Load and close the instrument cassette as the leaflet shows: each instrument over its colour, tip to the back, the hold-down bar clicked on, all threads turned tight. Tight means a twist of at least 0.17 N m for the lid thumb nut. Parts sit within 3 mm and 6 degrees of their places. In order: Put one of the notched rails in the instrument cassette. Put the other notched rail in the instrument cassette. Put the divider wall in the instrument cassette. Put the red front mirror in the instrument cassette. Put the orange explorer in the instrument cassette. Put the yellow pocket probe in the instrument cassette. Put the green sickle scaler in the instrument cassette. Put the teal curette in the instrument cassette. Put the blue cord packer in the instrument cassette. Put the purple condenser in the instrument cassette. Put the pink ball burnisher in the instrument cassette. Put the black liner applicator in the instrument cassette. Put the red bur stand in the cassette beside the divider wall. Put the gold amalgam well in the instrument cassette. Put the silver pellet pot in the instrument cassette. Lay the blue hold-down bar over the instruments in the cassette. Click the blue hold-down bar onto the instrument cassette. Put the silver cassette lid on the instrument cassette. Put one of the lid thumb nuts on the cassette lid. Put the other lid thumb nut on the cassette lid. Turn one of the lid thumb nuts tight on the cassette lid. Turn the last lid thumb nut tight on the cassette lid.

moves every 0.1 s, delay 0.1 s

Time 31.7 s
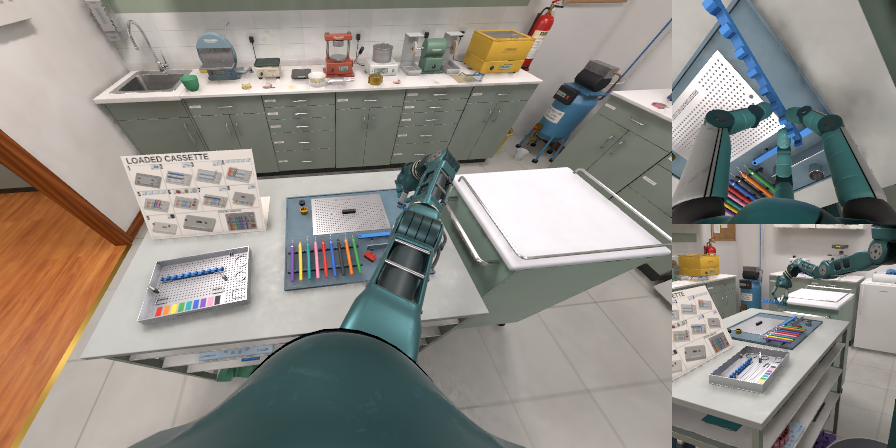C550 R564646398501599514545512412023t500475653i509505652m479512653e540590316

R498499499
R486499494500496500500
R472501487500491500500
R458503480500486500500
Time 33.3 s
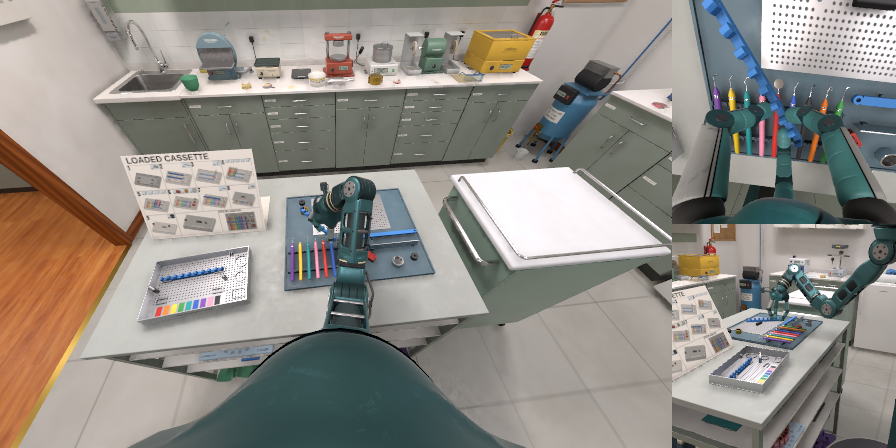C550 R490649363491599511595512472023t500475653i509505652m479512653e507631298

R443503473499482501500
R443503473499481500500
R443503473500481500500
R443503473500482501500
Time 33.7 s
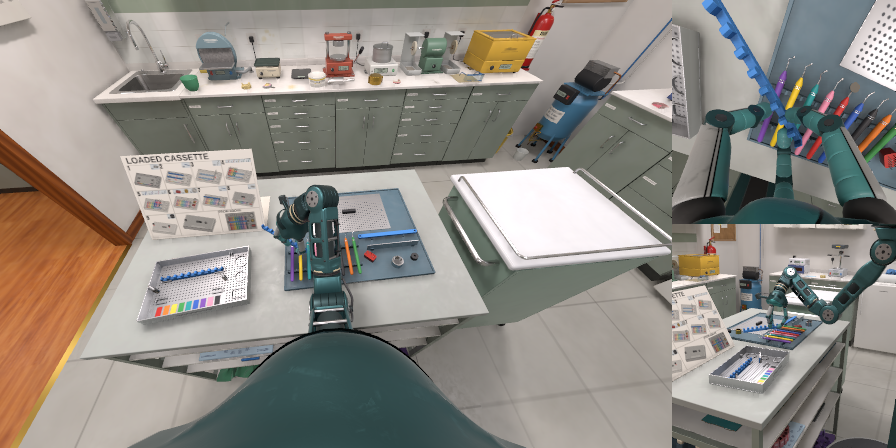C550 R462651350489599507599511504023t500475653i509505652m479512653e492634293

R444503474499482501500
R444502474499482501500
R443502473500482501500
R443503473500482501500
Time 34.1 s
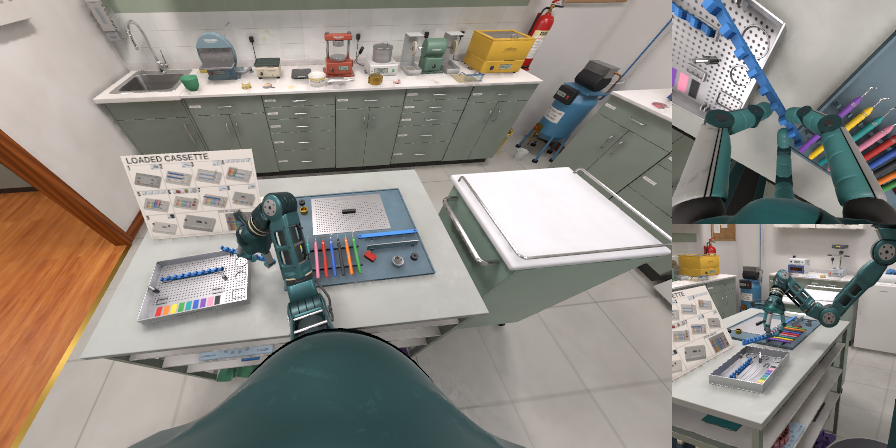C550 R440652340487599504596511527023t500475653i509505652m479512653e484634292

R443503474500481501500
R444502474500481501500
R446502474500483501500
R454502478500486500500
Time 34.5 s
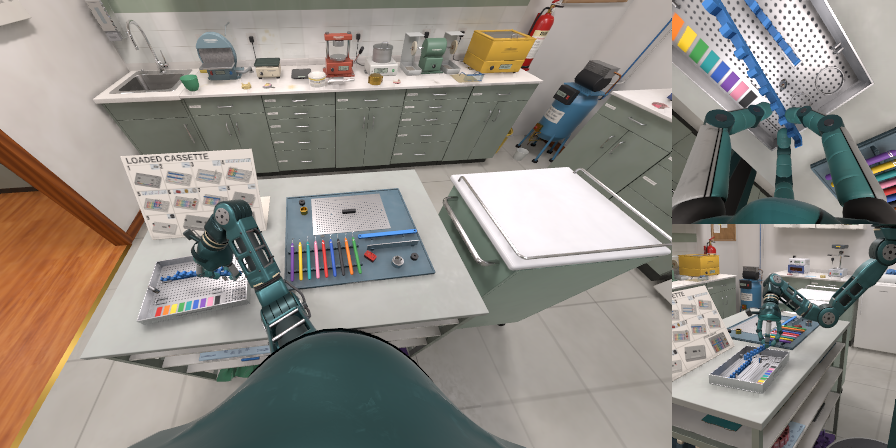C550 R415653329486599500584512553023t500475653i509505652m479512653e470630290

R466501484500489500500
R483500492500494501500
R495499498
hold
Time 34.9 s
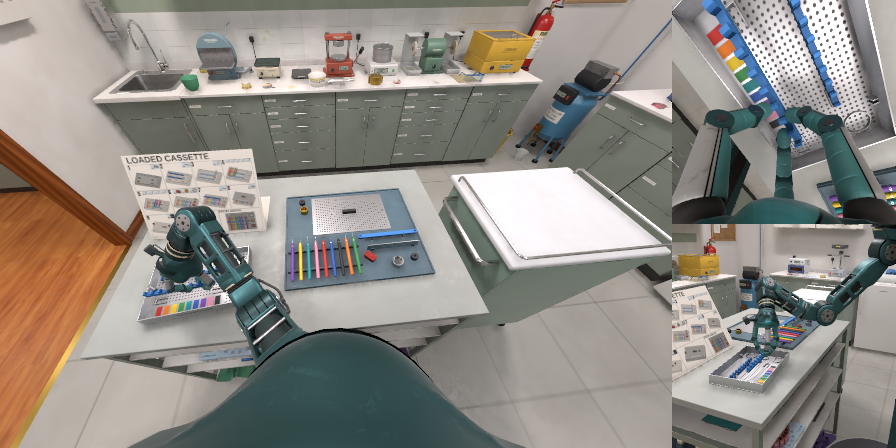C550 R400654321487599498574511566023t500475653i509505652m479512653e461625289

R501500500
R501501500
R501506501502499501500
R501512501505499501500
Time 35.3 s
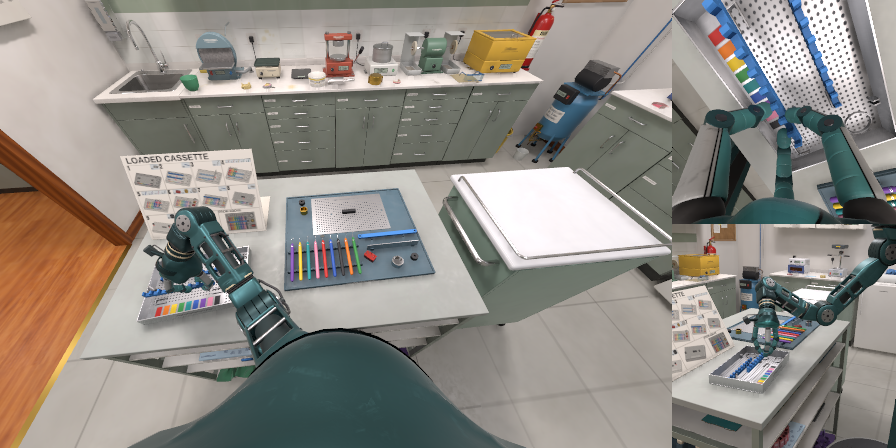C550 R400654321486599498574512566023t500475653i509505652m479512653e461626289

R501515501506499501500
R500515501506499501500
R500515500506499501500
R500514500505499501500
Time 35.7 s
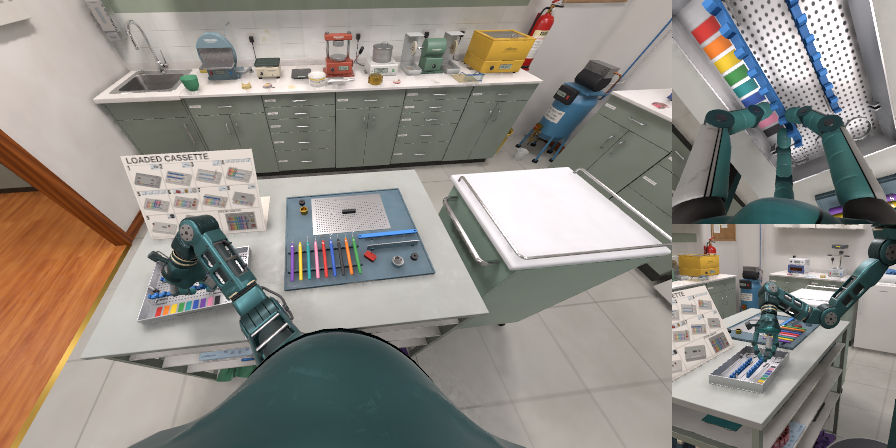C550 R400660322485599505573507568023t500475653i509505652m479512653e463629286

R501511500503499500500
R500506500
R499503498
R498501497
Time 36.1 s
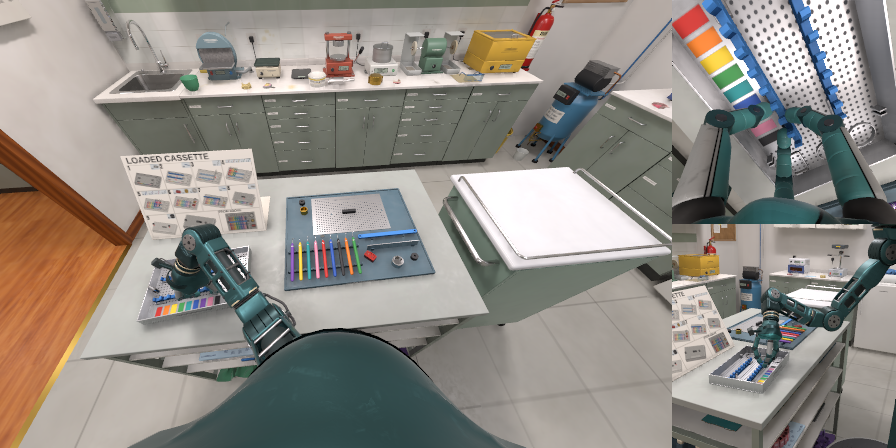C550 R400665322484598510572504569023t500475653i509505652m479512653e464631283

R499502498500500501500
R500503499500501502500
R501502498499502502500
R501502498497502501500
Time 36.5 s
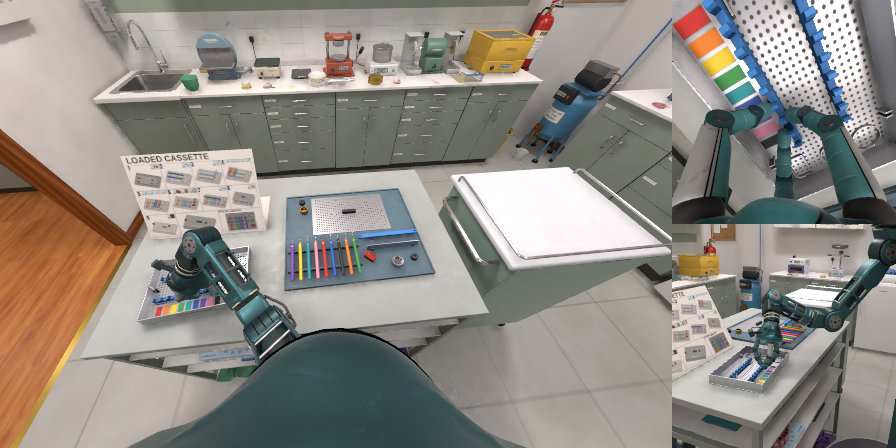C550 R399666321483598510572505569023t500475653i509505652m479512653e465632283

R501502500493501499500
R500502502491500498500
R500503503492500499500m500500501
R500504503494500499500
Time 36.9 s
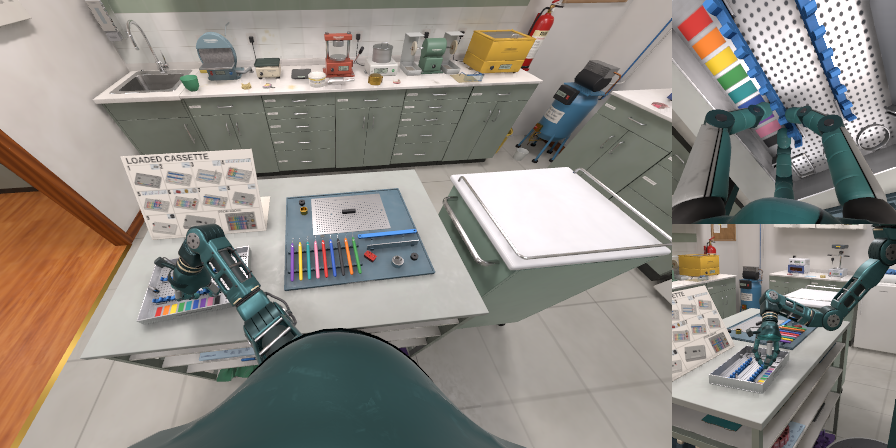C550 R400666321484599502573510567023t500475653i509505653m480512653e464630285

R500505503
hold
hold
R500503502
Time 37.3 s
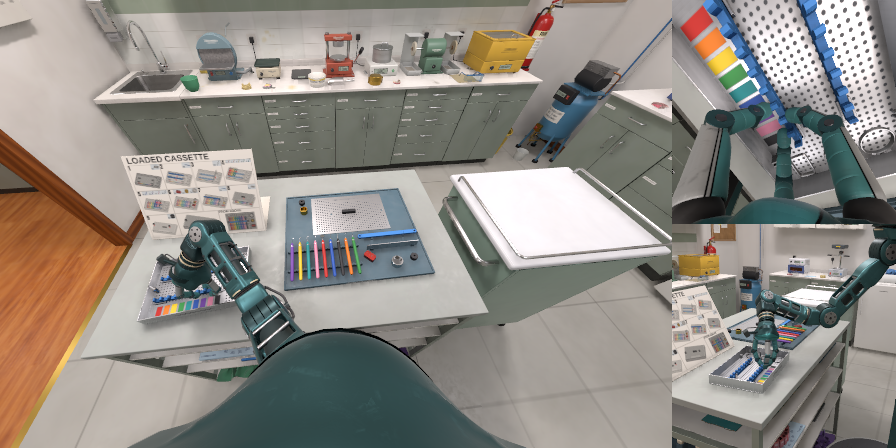C550 R399666322485599497574513566023t500475653i509505653m480512652e463628288

R500502503
R500502503
R500502503
hold
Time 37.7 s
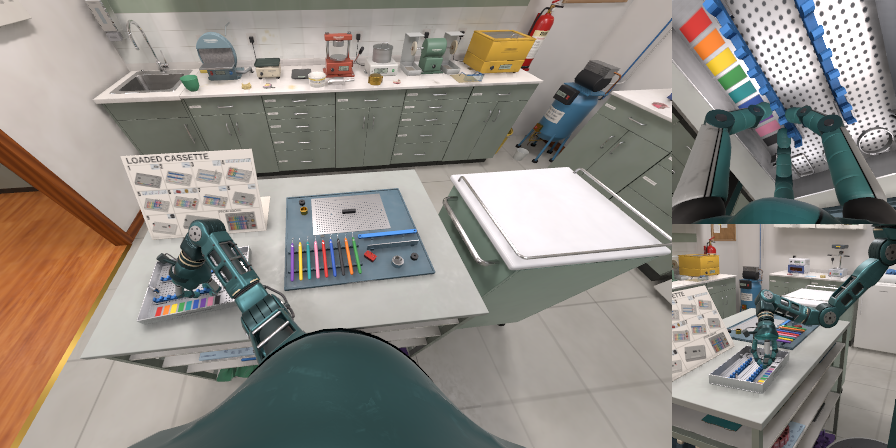C550 R400666322485599497574513566023t500475653i509505653m479512653e463628288

R500502503
R500502502
R501502500
hold
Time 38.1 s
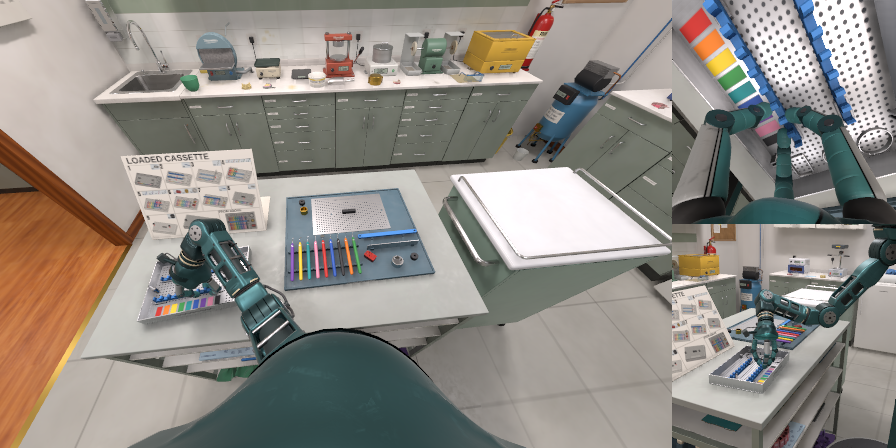C550 R399666322485599497574513566023t500475653i509505653m479512653e463628288

R501502499
R500503500
hold
R500504501
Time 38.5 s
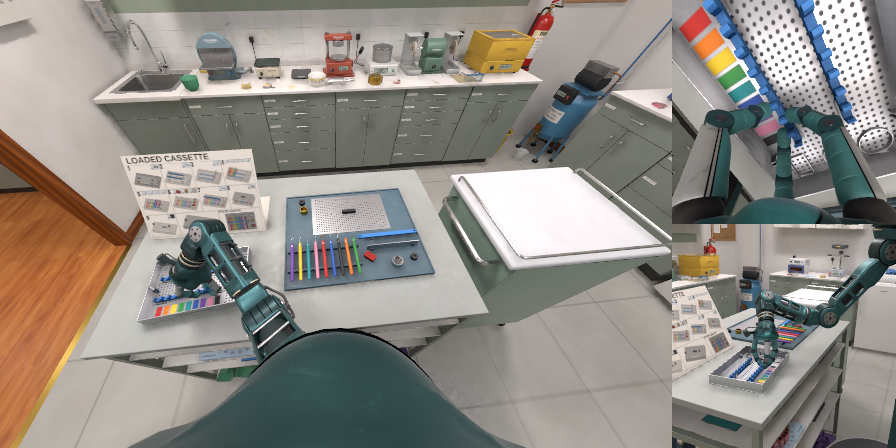C550 R399666322485599497574513566023t500475653i509505653m480512653e463628288

R500505501
hold
hold
R500499500507499501500
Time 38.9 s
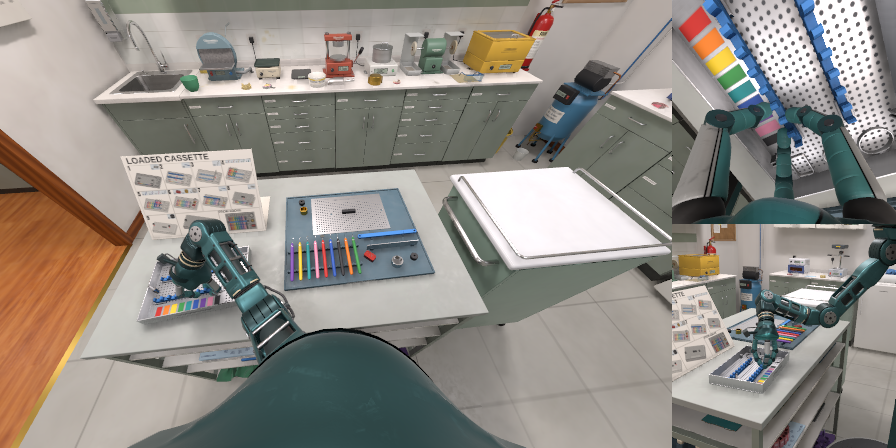C550 R399666322485599497574513566022t500475653i509505653m480512652e463628288

R501494500514498501500
R501496500511498500500
R500499501505499500500
R499501500
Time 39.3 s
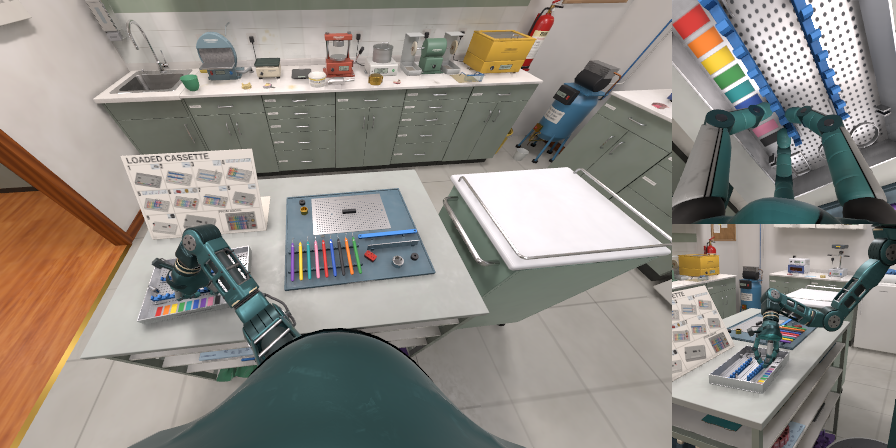C550 R400665322485598510572504569024t500476653i509505653m478513654e465631284

R498501499
R498502499500500501500
R499503499499500502500
R501503499
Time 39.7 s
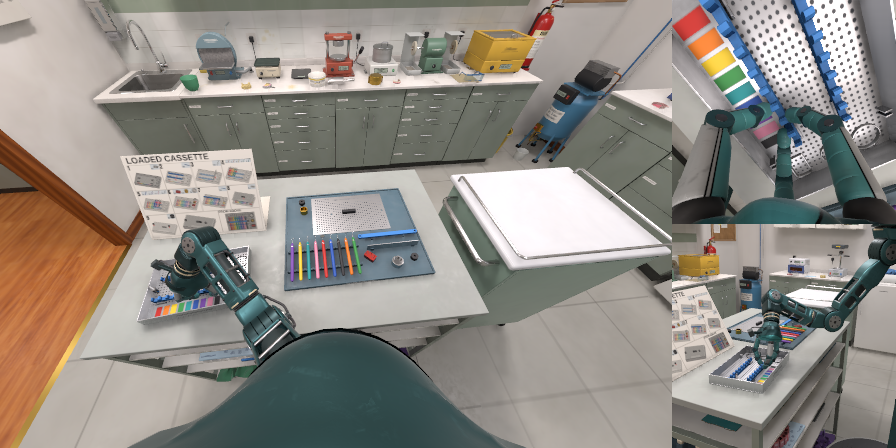C550 R399665321484598510573505569023t500476653i509505653m479512653e464632283

R501503498498501501500
R501503500494502499500
R500504502490501498500
R500504503491500499500
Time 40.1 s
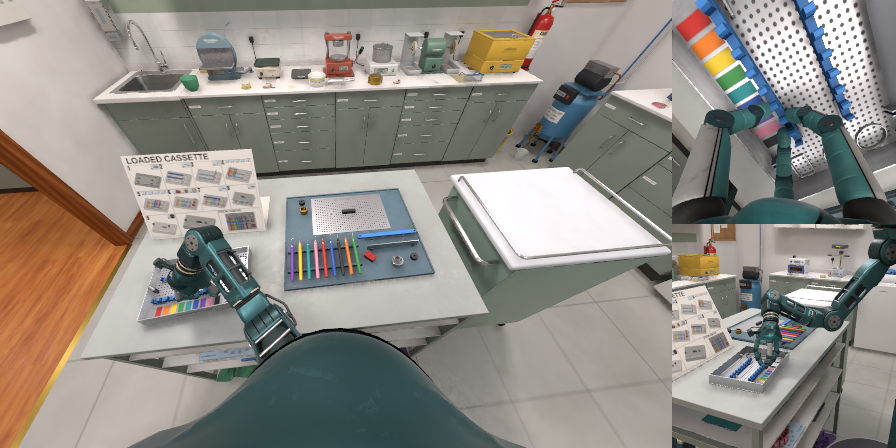C550 R399666321484599505574509567023t500475653i509505653m480512653e465631284

R501505503494500499500
R501506502
R500506501499500500500
hold
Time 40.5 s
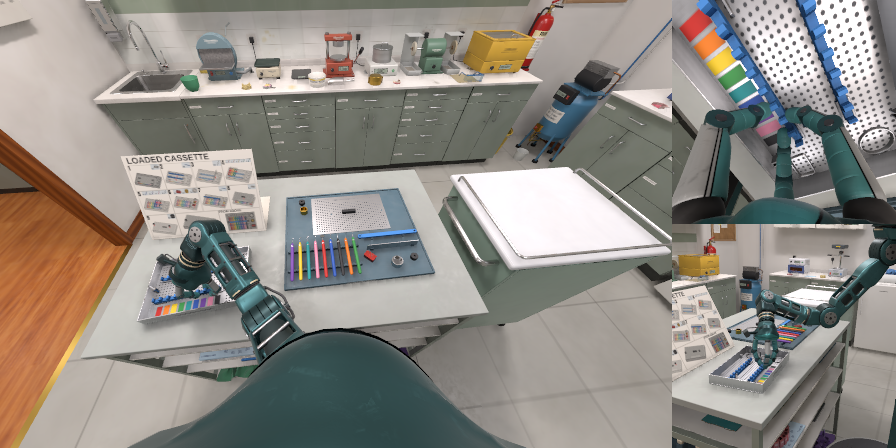C550 R399666322485599497574513566022t500475653i509505653m480511652e463628288

hold
R500502501
R501499500
R501498501
R501499501500502500500m501499500
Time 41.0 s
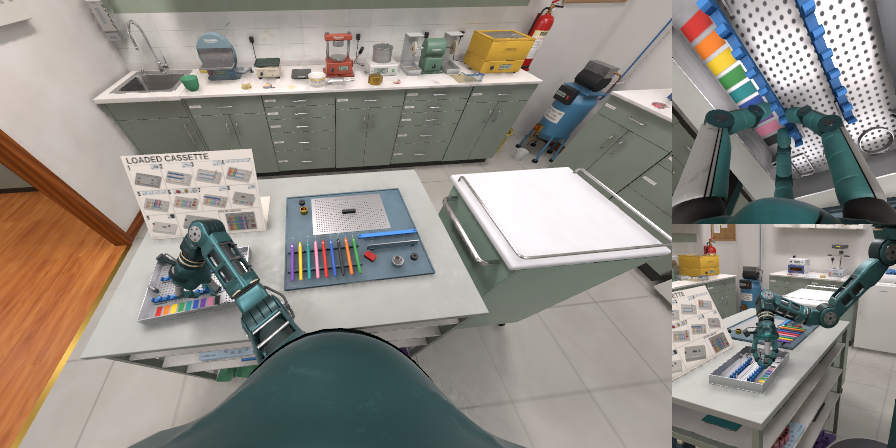C550 R400666322485599497574513566023t500475653i509505653m479512653e464628287

hold
hold
hold
Rm501500500
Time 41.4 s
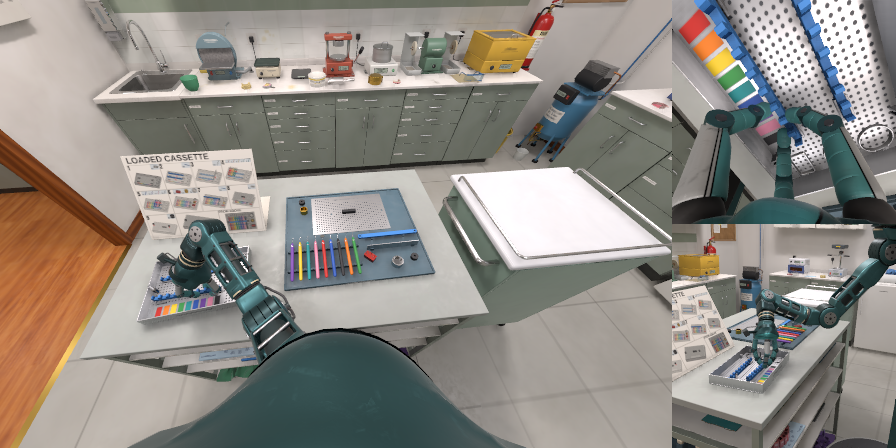C550 R400666322485599497575513565023t500475653i509505653m479512654e464629287

hold
R500500500
R500501500500499499500
R499503500500499498500
R499503500
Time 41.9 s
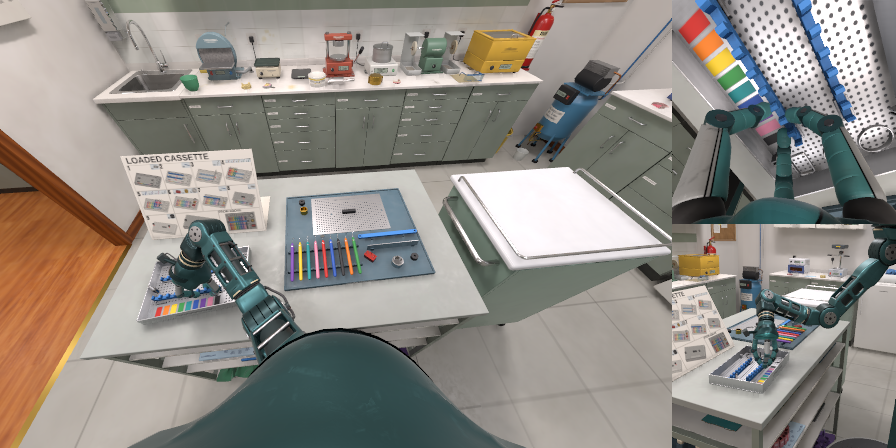C550 R400666322486599497575513565023t500475653i509505653m479512654e463628287

R500503500500500499500
R500503500
Rm500500501
hold
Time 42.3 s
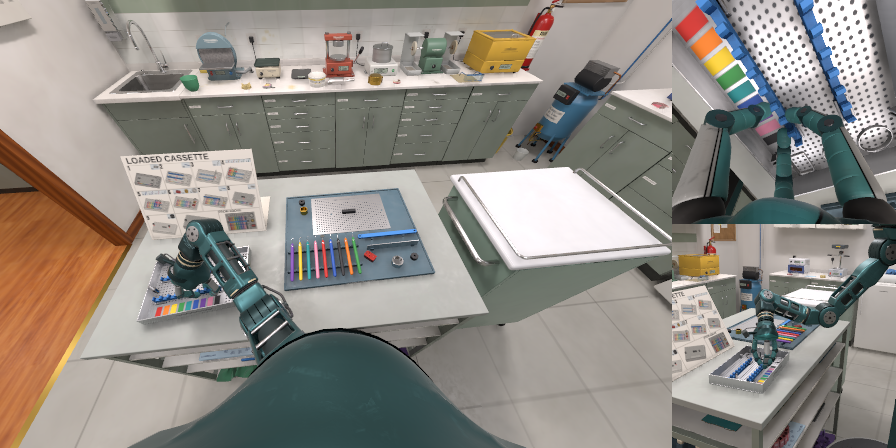C550 R400666322487599497575511566023t500475653i509505653m479512653e462628288

hold
R500502500
R499502500500500499500
R499502500501500498500
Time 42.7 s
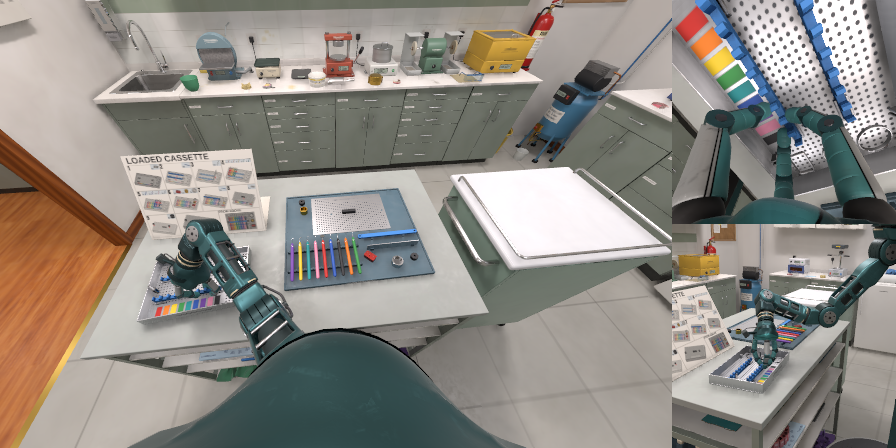C550 R400666322488599497575511566023t500475653i509505653m479512654e462628288

hold
R499502500500500499500
R499502500500500499500
R499503500500500498500
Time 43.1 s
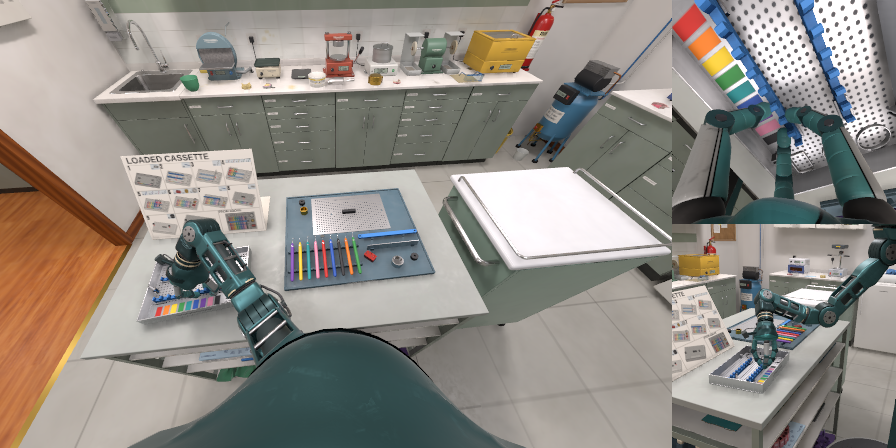C550 R399666322490600498575509566023t500475653i509505653m479512654e461627288

hold
hold
R500502500
R500501499
hold
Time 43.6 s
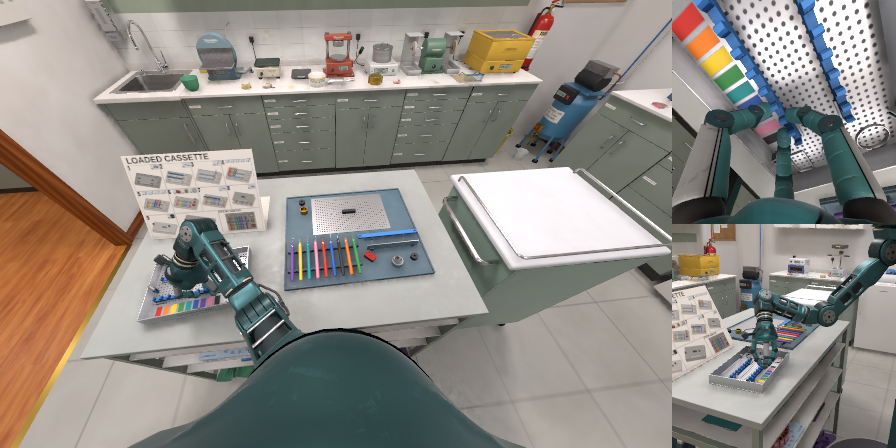C550 R399666322492600498575507566023t500475653i509505653m479512654e461626288

hold
hold
R500502499
hold
R500502499m499500501
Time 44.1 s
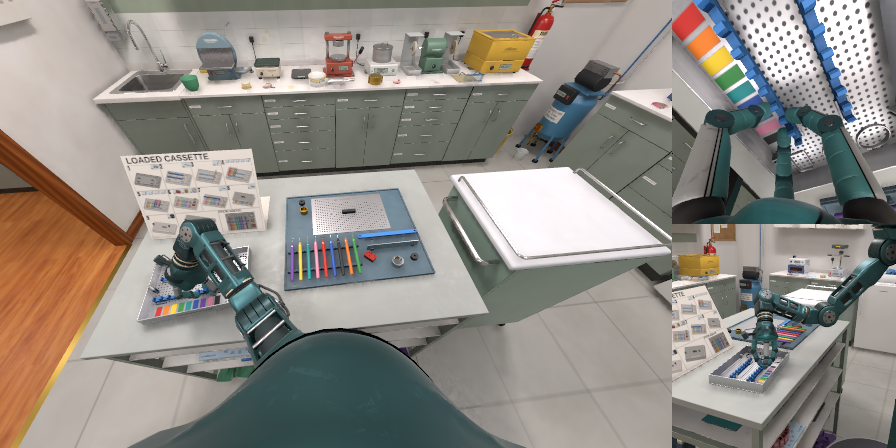C550 R399666322492600498575507566023t500475653i509505653m479512654e461626288

hold
R500503499
hold
R500504500
hold
R500505500
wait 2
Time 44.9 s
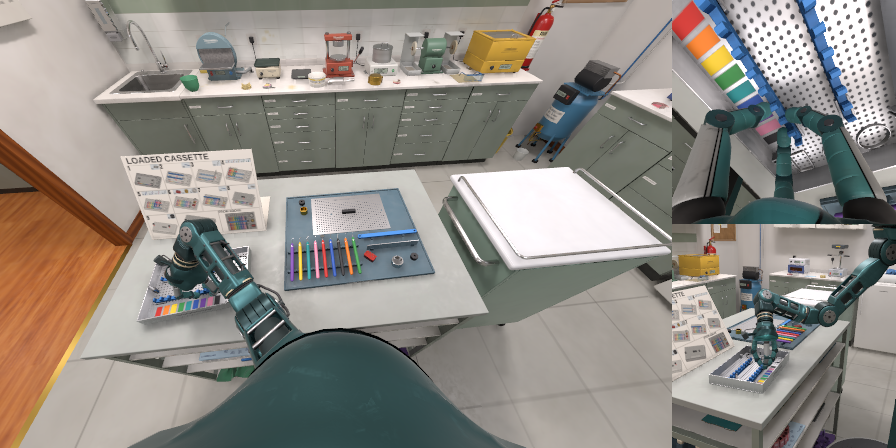C550 R399666322492600498575507566023t500475653i509505653m480512654e460626288

R499503500
R499501500
hold
R500501500
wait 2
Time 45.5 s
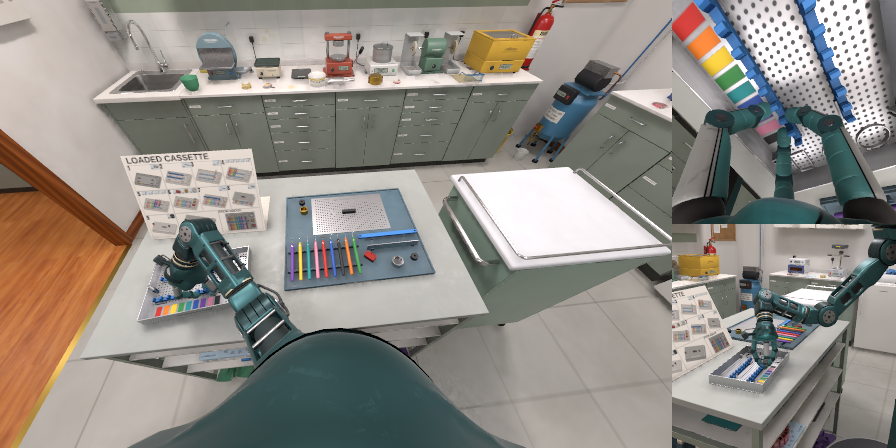C550 R399666322492600498575507566023t500475653i509505653m479512654e461626288

Rt500501500i496498498
Rt500501500i499500500
Rt500499500i501500500m499501500
Rt500498500i501501500m498501500
Rt500497500i501501499m497502500
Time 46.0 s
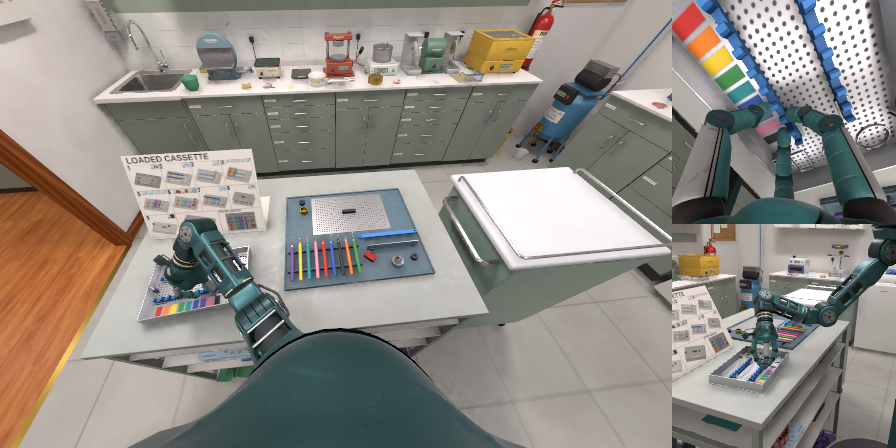C550 R399666322492600498575507566024t500475653i511506653m479512654e461626288

Rt500496500i502501499m496502500
Rt500492499i512507499m492505499
Rt500495499i514508499
Rt500499499i512507500
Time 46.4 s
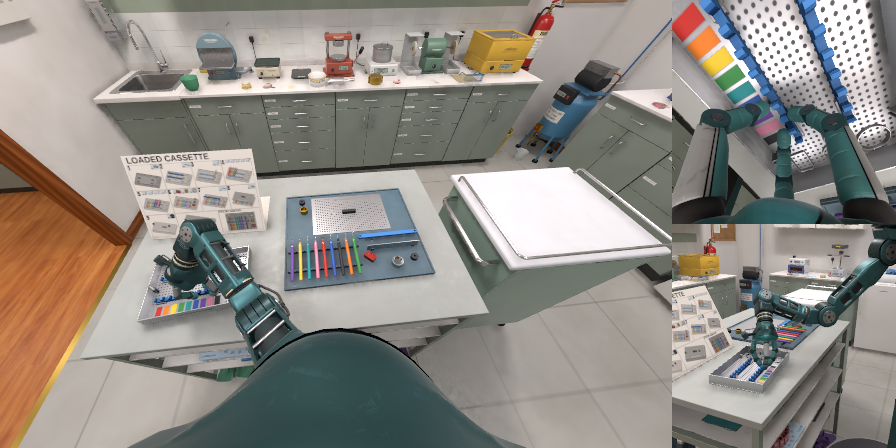C550 R399666322492600498575507566032t500470653i514508652m477513653e461626288

Rt500503500m500500499
Rm502499499
Rm503498499
Rt500501500m502499500
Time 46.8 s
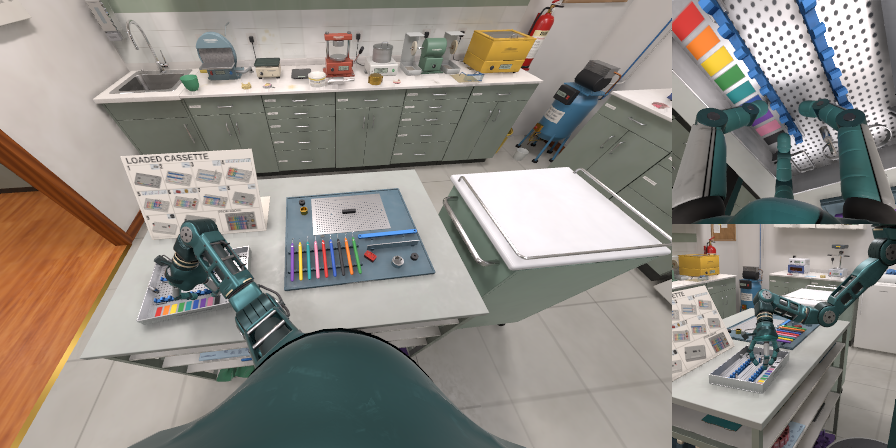C550 R399666322492600498575507566044t500470652i525515652m473516652e461626288

hold
hold
R500486500t500505500i496498500m504498500
R501472500
R508471502500503500500t500505500i496498500m504498500
